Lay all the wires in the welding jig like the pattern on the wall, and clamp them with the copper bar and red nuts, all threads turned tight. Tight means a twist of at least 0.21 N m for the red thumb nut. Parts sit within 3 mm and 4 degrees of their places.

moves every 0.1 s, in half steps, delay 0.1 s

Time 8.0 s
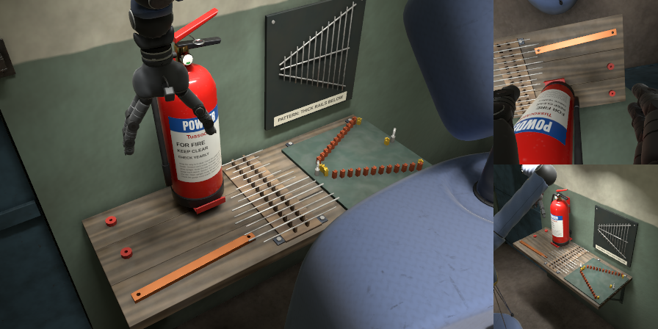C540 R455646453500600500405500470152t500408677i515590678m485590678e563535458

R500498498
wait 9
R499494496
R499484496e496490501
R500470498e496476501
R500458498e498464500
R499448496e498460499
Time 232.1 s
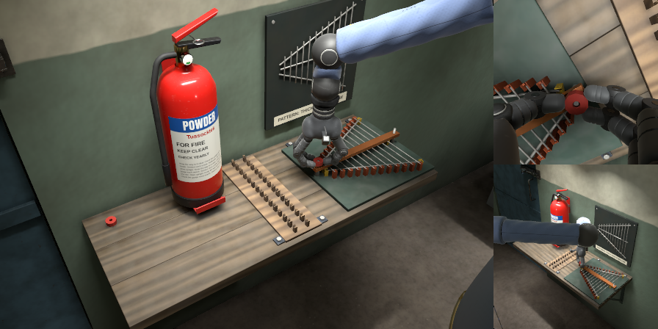C540 R550719515501600500401501515020t500477658i515519660m485518659e644584493

R497496495500600502500t500507497
R497496495500600502500t500501498i500503499m500506500
R497496495500600500500t500500499i500505499m500507500
R497496497500590500500t500499499i500505499m500508500
R498496499500556500500t500498500i500504500
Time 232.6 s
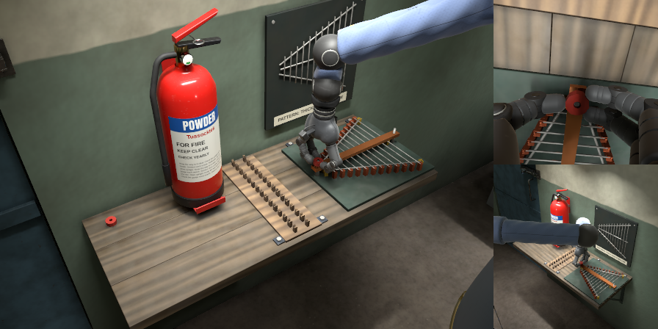C540 R550719514500600501451500587023t500477657i515522659m485523659e645585493

R500496500500522500500t500497500i500502501m500501501
Re496494501
R501498498t500498500
Rt500499501m500499500
hold
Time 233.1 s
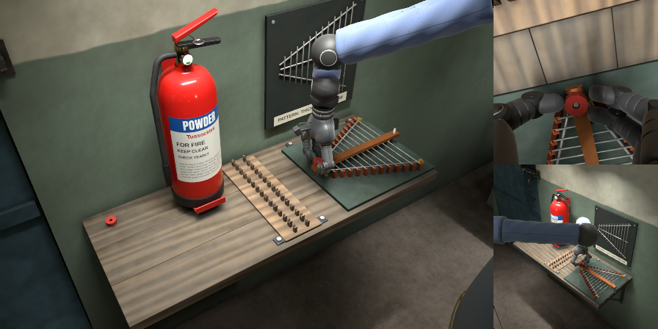C540 R549719514501600501475500597030t500474657i515526660m485526660e644585493

hold
R501496498
R502494500500498500500
R502492500500490500500
R502492500500456500500
R501494498500422500500
R501496498500404500500
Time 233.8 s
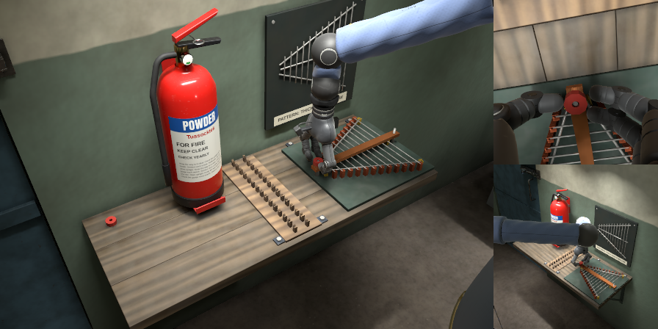C540 R549718515501600500462500592031t500473658i515526660m485526660e644585493

R500496498500400500500
R500496498500400500500
R501498498500400500500
R501498498500400500500
R501496498500400500500
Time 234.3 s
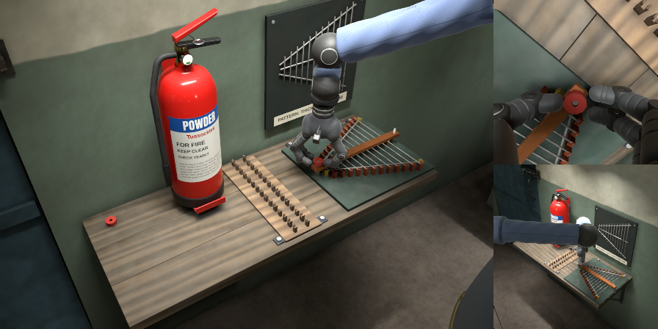C540 R549718515500600500404500529031t500473658i515526660m485526660e645585493

R500496498500400500500
R501496498502400500500
R501496498502400500500
R501496498500400500500
R501496498500400500500
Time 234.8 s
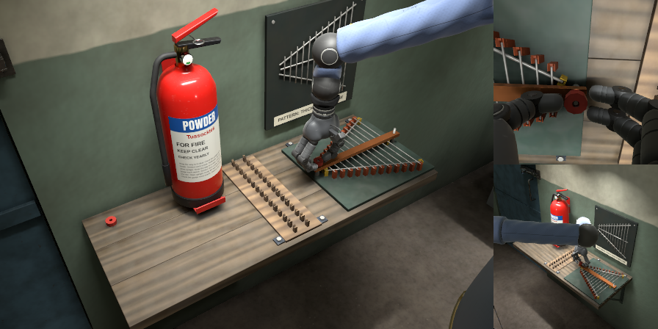C540 R550718515500600500413500450031t500473658i515526660m485526660e645585493

R500496498500400500500e493498504
R500496498502398500500
R500496498502400500500
R503498497500400500500
R501496498500400500500
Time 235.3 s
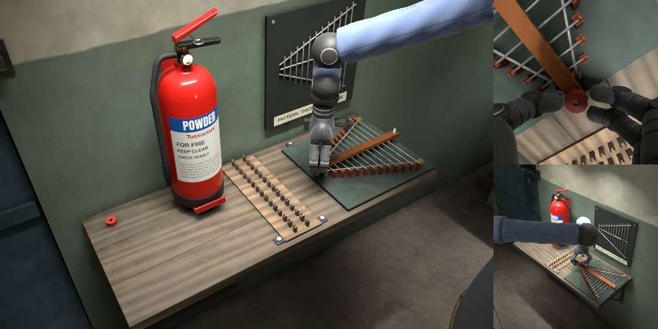C540 R549718515500600500495500400031t500473658i515526660m485526660e645584493

R501496498500400500500
R499496496502400500500
R500496498502400500500
R501498498500400500500
R501498498500400500500
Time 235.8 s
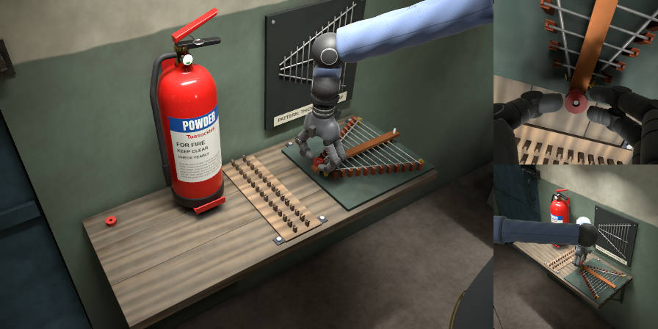C540 R549718515500600500576500435031t500473658i515526660m485526660e645585493

R501496498500400500500
R500494498500398500500
R500496498500400500500e495496503
R501498498500400500500
R500496498502400500500t500505500i500495500m500495500
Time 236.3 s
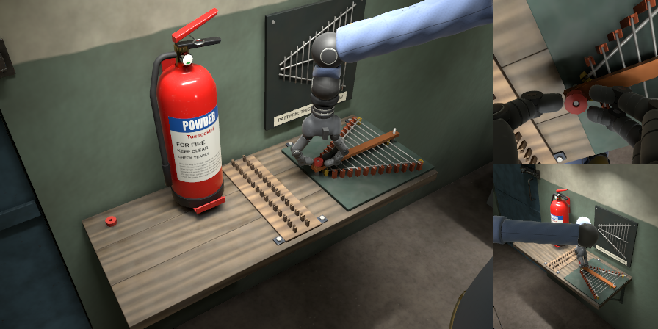C540 R550718514500600500598500520031t500473658i515526660m485526660e644585493

R503498495502400500500
R501496498500412500500t500501500i500495500m500495500
R502496500500450500500t500500499i500500499m500499499
R501496498500486500500t500505497i500498498m500497498
R501496498500504500500t500509495i500495497m500494496
